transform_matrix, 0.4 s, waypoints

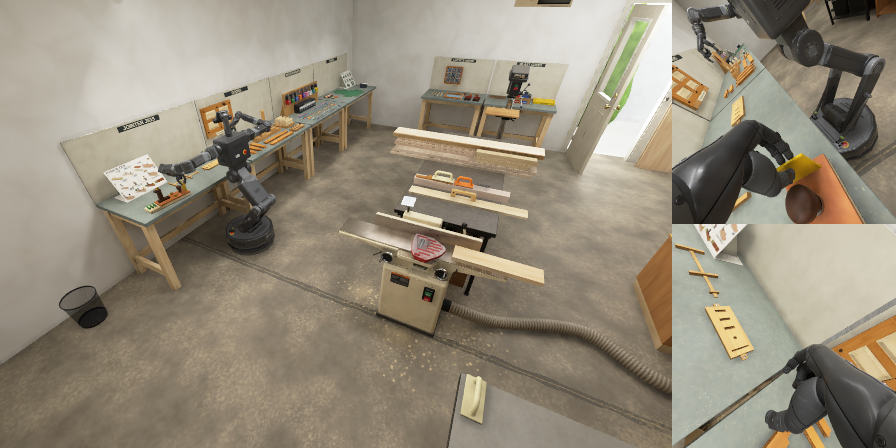R 339 -378 1122, 0 0 -100, 88 48 0, 40, tips 15 9 124, 15 84 125, 6 44 74, -10 40 66, -22 39 59. L 222 451 961, 1 -5 -100, 9 99 -5, 11, tips 14 -34 124, 23 -59 125, 6 -60 125, -10 -42 58, -22 -41 53. Base. Camera -2097 2015 2289, 36 -72 -59, -90 -44 -1
right matrix: -0.477 0.879 -0.001 0.339 0.879 0.477 -0.005 -0.378 -0.004 -0.003 -1.000 1.122; gripper: 0.040; thumb: 0.015 0.009 0.124; index: 0.015 0.084 0.125; middle: 0.006 0.044 0.074; ring: -0.010 0.040 0.066; little: -0.022 0.039 0.059
left matrix: -0.996 0.089 0.007 0.222 0.089 0.995 -0.054 0.451 -0.012 -0.053 -0.999 0.961; gripper: 0.011; thumb: 0.014 -0.034 0.124; index: 0.023 -0.059 0.125; middle: 0.006 -0.060 0.125; ring: -0.010 -0.042 0.058; little: -0.022 -0.041 0.053
base: 0.000 0.000 0.000

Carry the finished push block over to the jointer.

right matrix: -0.477 0.879 -0.002 0.339 0.879 0.477 -0.003 -0.379 -0.002 -0.003 -1.000 1.121; middle: 0.006 0.044 0.073; ring: -0.010 0.040 0.065; little: -0.021 0.039 0.059
left matrix: -0.998 0.067 0.003 0.224 0.066 0.996 -0.057 0.450 -0.006 -0.056 -0.998 1.002; gripper: 0.012; thumb: 0.015 -0.033 0.124; index: 0.023 -0.061 0.125; middle: 0.007 -0.061 0.125; ring: -0.010 -0.041 0.064; little: -0.021 -0.039 0.058
